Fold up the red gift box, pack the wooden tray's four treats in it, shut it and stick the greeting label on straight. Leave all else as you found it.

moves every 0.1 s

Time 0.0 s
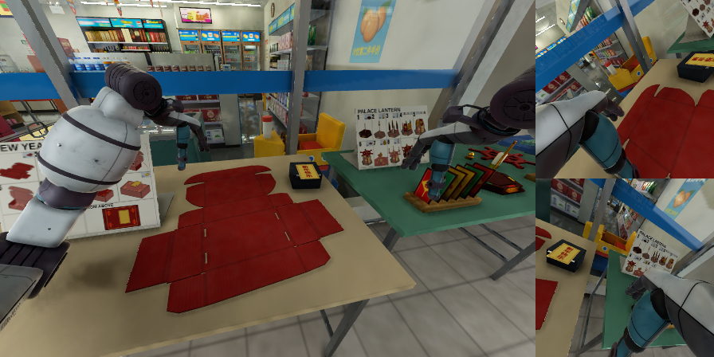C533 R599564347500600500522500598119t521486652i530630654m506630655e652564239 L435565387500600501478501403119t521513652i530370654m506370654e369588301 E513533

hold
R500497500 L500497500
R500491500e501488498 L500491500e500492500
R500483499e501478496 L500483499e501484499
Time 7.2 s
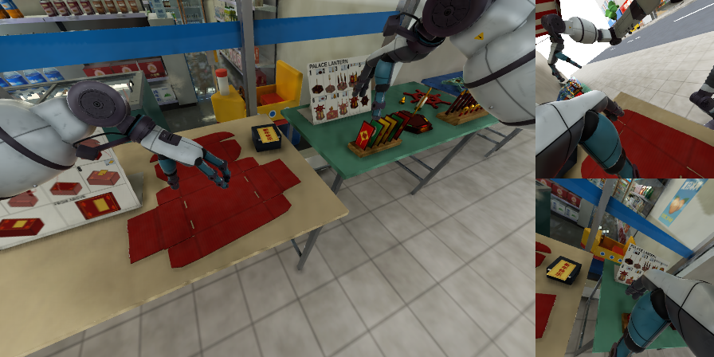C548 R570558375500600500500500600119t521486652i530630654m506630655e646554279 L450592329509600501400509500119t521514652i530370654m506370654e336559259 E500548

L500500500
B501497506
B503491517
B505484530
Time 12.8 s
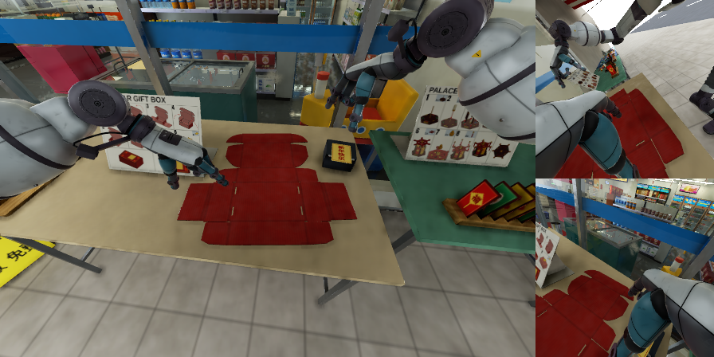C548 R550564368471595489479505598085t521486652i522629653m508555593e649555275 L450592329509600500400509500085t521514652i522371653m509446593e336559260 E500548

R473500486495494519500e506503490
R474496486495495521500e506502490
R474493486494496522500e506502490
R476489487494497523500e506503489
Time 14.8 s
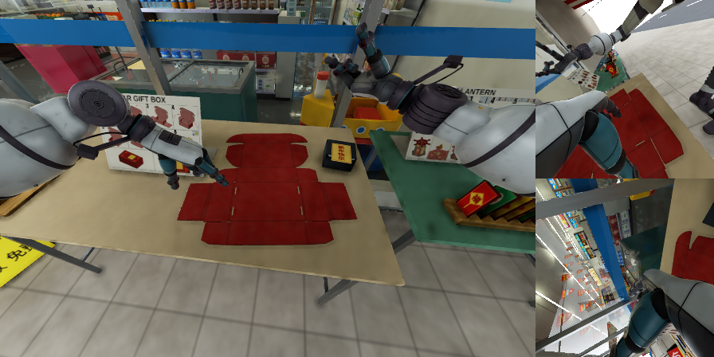C548 R547528383429438534481563575085t521486652i522629653m508555593e658558256 L450592329509600500400509500085t521514652i522371653m509446593e336559260 E500548

R523513520467509532500e500501499
R521522517466508531500e499503500
R518529514466508530500
R515534509466508529500
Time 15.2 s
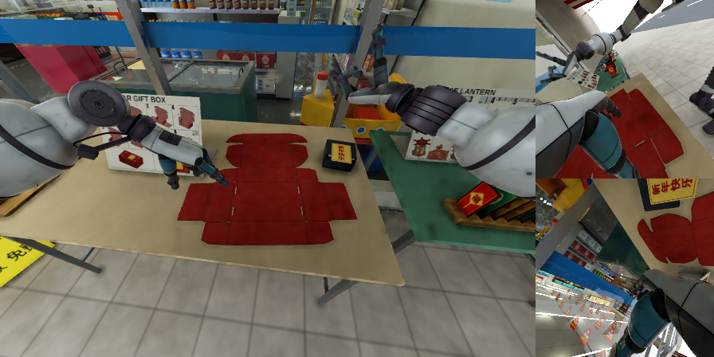C548 R558537393466440572454578543085t521486652i522629653m508555593e658559255 L450592329509600500400509500085t521514652i522371653m509446593e336559260 E500548

R511538504466508528500
R508540499466508526500
R504542493467508525500
R501543488467508523500
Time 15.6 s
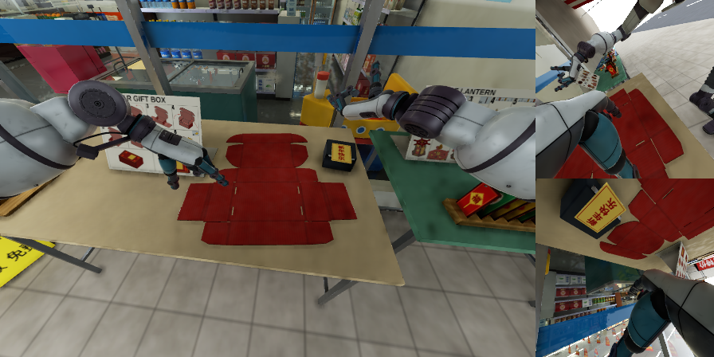C548 R563556393494475597427567513085t521486652i522629653m508555593e658558255 L450592329509600500400509500085t521514652i522371653m509446593e336559260 E500548

R497543483467508522500e499502501
R494541478467507520500e499503501
R492539473468507519500e500500500
R490536470469507517500e500501500
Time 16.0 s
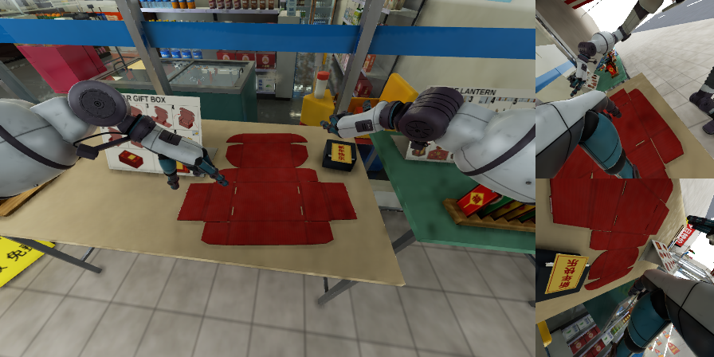C548 R561576384506524597410543495085t521486652i522629653m508555593e658559255 L450592329509600500400509500085t521514652i522371653m509446593e336559259 E500548

R489532467469507515500e499500502
R487528464470506514500
R487523463471505512500
R487520462472505511500
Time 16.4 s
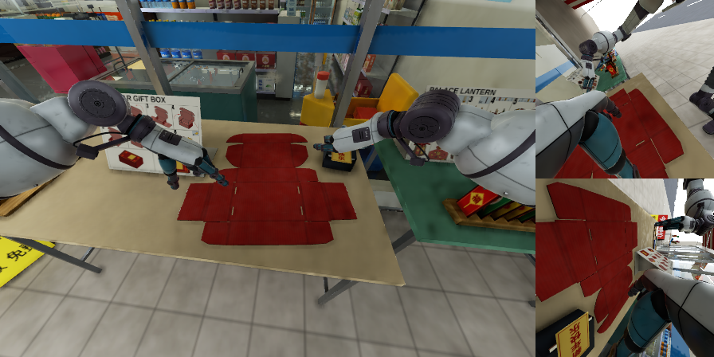C548 R555591367505564577402519490085t521486652i522629653m508555593e658559255 L450592329509600500400509500085t521514652i522371653m509446593e336559260 E500548

R487516463474505510500
R488512463475504508500
R489509464476503507500
R490506466478503506500
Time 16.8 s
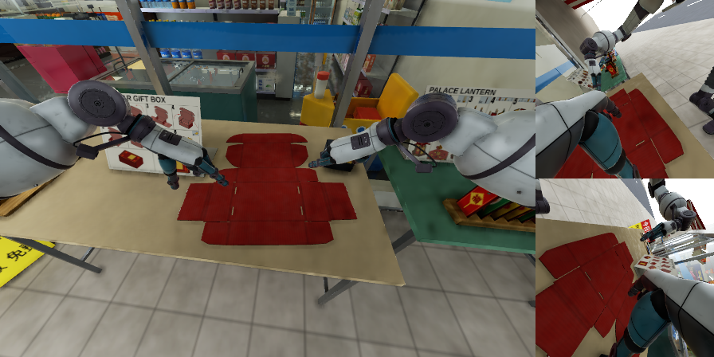C548 R550597351500586551400505493085t521486652i522629653m508555593e658559255 L450592329509600500400509500085t521514652i522371653m509446593e336559260 E500548

R491504468480503505500
R492502470482502504500
R493500473483501503500
R494499476485501503500
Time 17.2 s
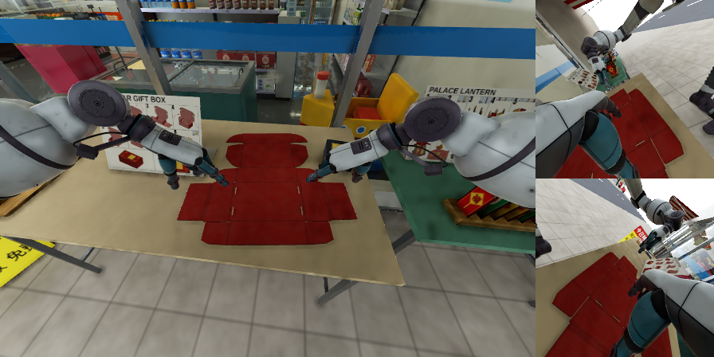C548 R546599334495597522400495497085t521486652i522629653m508555593e658560255 L450592329509600500400509500085t521514652i522371653m509446593e336559260 E500548

R495499479487501503500
R496499482489501502500
R497498485491500501500
R497498489493500501500
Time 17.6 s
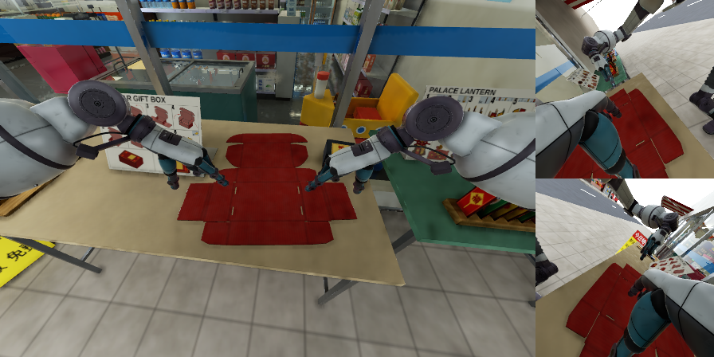C548 R544598326492599507400492499085t521486652i522629653m508555593e658560254 L450592329509600500400509500085t521514652i522371653m509446593e336559260 E500548

R498499492495500501500
R499499495496500500500
hold
R500500500
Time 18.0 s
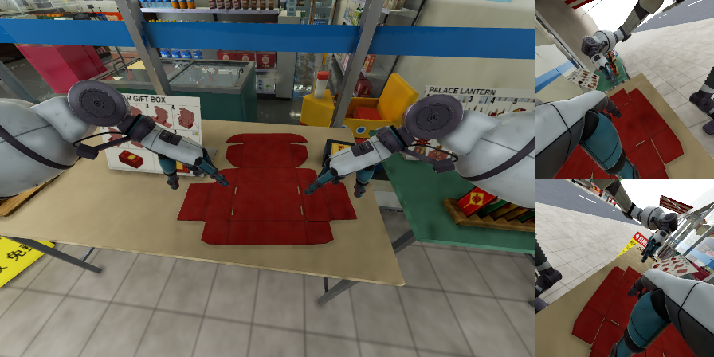C548 R543597323492600500400492500085t521486652i522629653m508555593e658560255 L450592329509600500400509500085t521514652i522371653m509446593e336559260 E500548

hold
hold
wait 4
R501500494t500501500i500495501 L500502493t500499500i499505501
R501500488t500504501i500489502 L500504486t500496501i499511502
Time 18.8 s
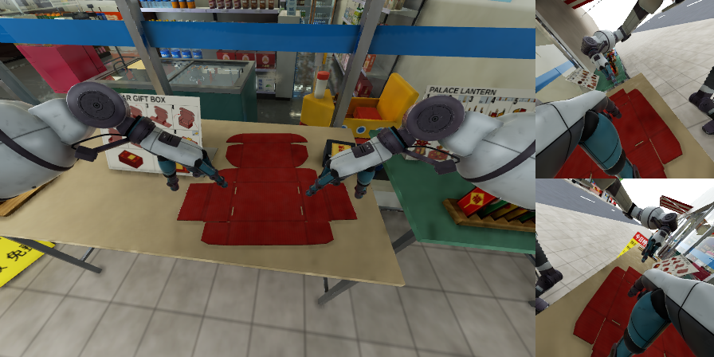C548 R544598321492600500400492500083t522487652i522626653m508555593e658560254 L450593327509600500400509500083t522513652i521374653m509446593e336558258 E500548

R502500484t500507502i500487502 L500505482t500493501i500514502
R502500484t500509501i500488501 L501505483t500491501i500513501
R502501486t500510500i500489500 L501505483t500490500i500511500
R502503487t500510500i500489500 L500506484t500490500i500510500
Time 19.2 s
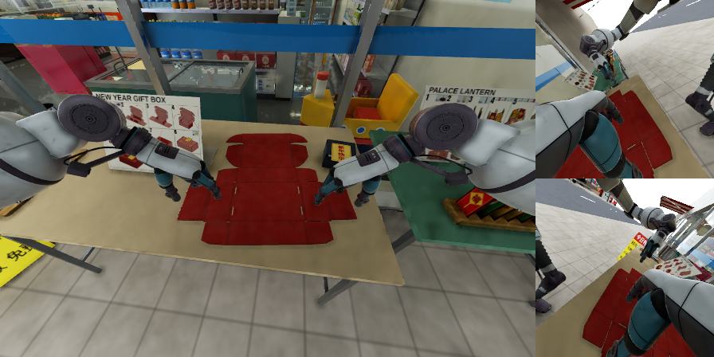C548 R544598315492600500400492500063t522499653i522609655m508555593e661558249 L450595320509600501400509500063t522501653i521391655m509446593e334557254 E500548

R502506488t500510500i500489494 L500507485t499490500i500510494
R501509489500500501500t500510500i501490488 L500509486t500489500i502510488
R501512492t500510498i502491484e503496492 L500511487t500490498i502509484
R501514495t500510493i501497492 L501513489t501490492i501503492
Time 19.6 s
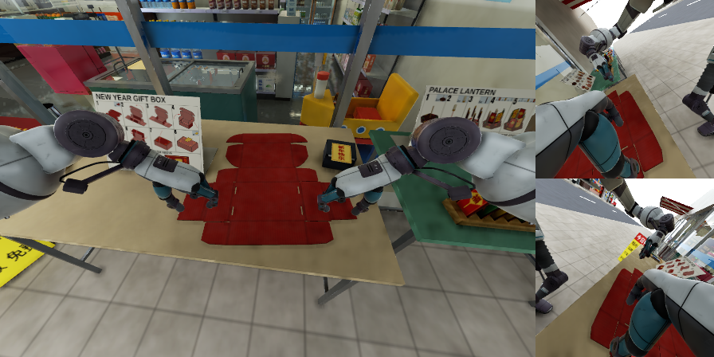C548 R545602310491600500400491500043t522512652i523595640m508555593e663556245 L450599314509600500400509500042t522488652i523405640m509446593e332556249 E500548

R500514497t501510486i501497492 L500514491t502489484i501503492
R500515498t502510482 L500515494t502490485i500501500
R500515499t501510495i501494496m500500499 L500516496t500492499i501507496m500500498
R500514500t499498503i500499500 L500517497t499502503i500501498m500499500
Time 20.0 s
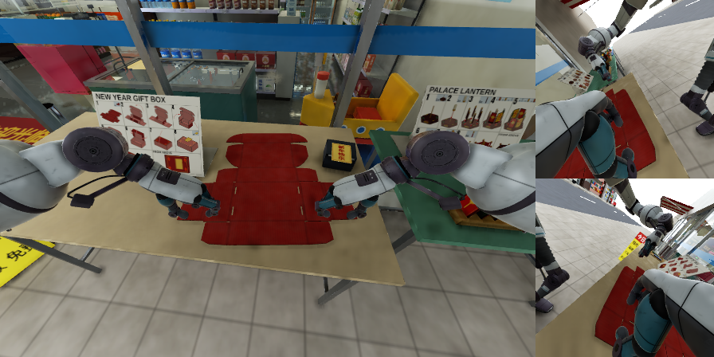C548 R545608310491600500400491500028t524525639i525591635m508555593e663557243 L450606311509600500400509500028t524476641i525410636m509446592e331557246 E500548

R500514500t500500496i500501500 L500517499t500500495m500500501
R500515500t501500493 L500518499m500500501e500501499
R500515500i500501500 L500517500i500499500
R500515500 L500517500
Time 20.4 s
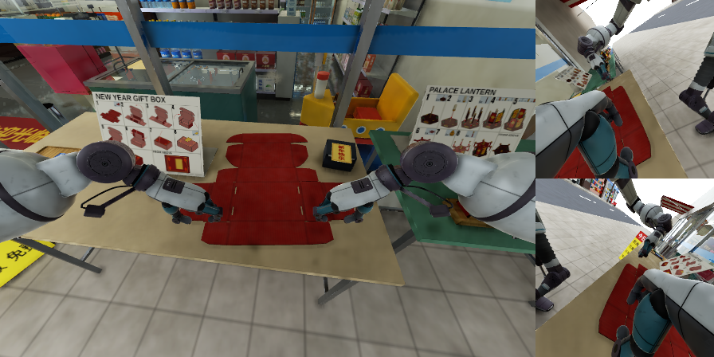C548 R545615310491600500400491500029t524524634i525593635m508555593e662559243 L450614311509600500400509500029t524476634i524408635m509446593e331558246 E500548

R500515500 L500517500
R500515500 L500517500
R500514500 L500517500
R500513500 L500516500
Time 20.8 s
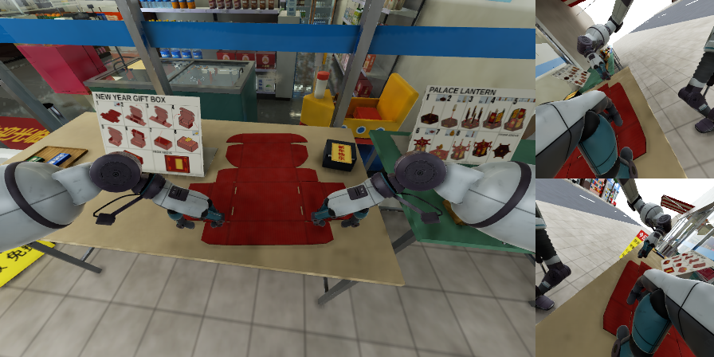C548 R545620310491600500400491500029t524524633i524593635m508555593e662562243 L450620311509600500400509500029t524476634i524408635m509446593e332561245 E500548

R500508500 L500510500
hold
hold
hold
R503512500 L498511499500499500500
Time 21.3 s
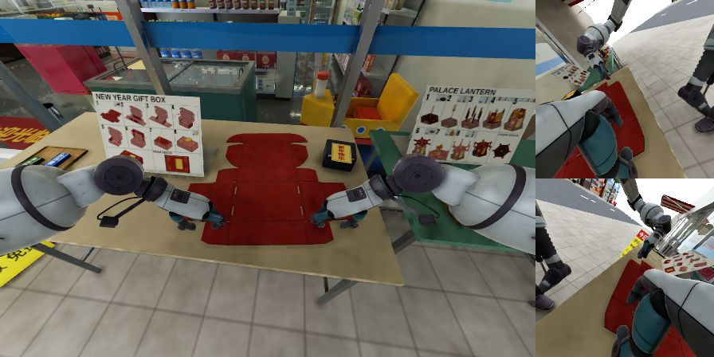C548 R545623310491600500400491500029t524524633i524593635m508555593e662562243 L450623311509600500400509500029t524476634i524408635m509446593e332562245 E500548

R504523500500501499500 L496523499
R505528500e499504499 L495529500
R504526501 L495527500
R503520501 L497520499
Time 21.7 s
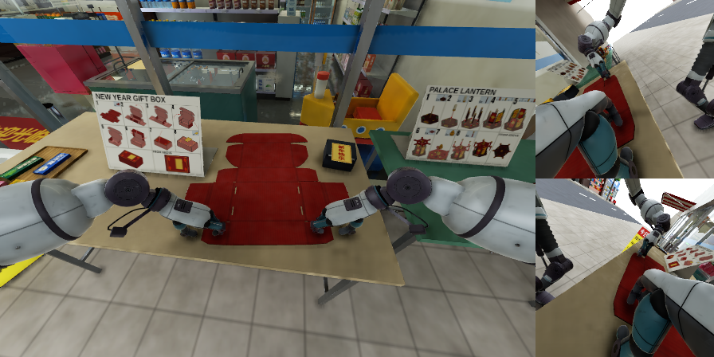C548 R547634310491600500400491501029t524524633i525593635m508555593e662564242 L448634311509600500400509500029t524476632i525407635m509446593e332565244 E500548

R501513500 L499513499
R500508500
R500508500t500499501 L500510500
Lt501502502
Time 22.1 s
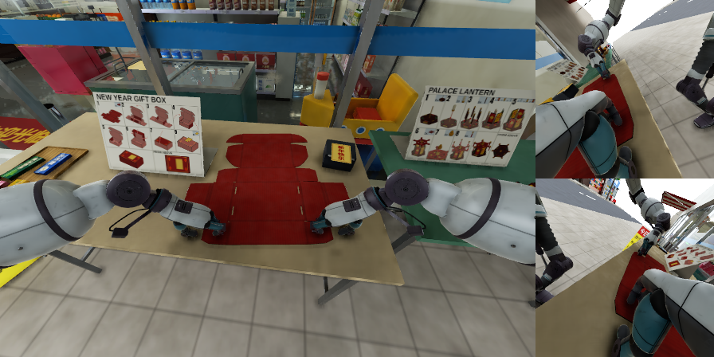C548 R547635311492600500400492501029t524525632i524593634m508555593e661565243 L448635312508600501400508499029t523475632i524407634m509446593e332565245 E500548

Ri500499501 L500510500t502502502
Rt500498502 Lt502502503i500501502
R500505500 L500506500
R500503500 L500502500
R500502500t500498502i500499501 Lt502503503
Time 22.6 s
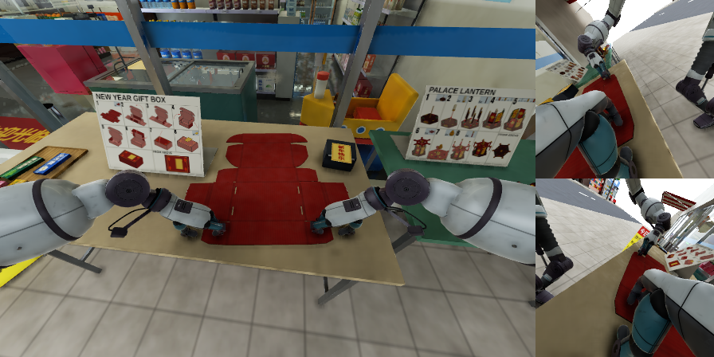C548 R547634310492600500400492501029t524524633i524593635m508555593e661565242 L448634311508600500400508500028t524475633i524408635m509446593e332565244 E500548

Ri500499501
Rt500498502i500499501
hold
R499503500 L500503500
R493503500t500497501 L506503499
R488502499 L511502498t502504501
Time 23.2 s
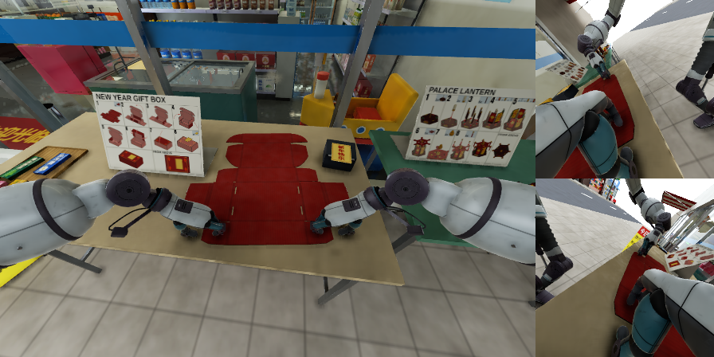C548 R546634310492600500400492501030t524523634i524591636m508555593e661565243 L449634311508600500400508500030t524477634i525408636m509446593e332565245 E500548

R488502500 L511503498i500500499e503502506
R492502500i500501500 L507503499t501501500
R496502500t501501500 L504502500
L503501499t500499500
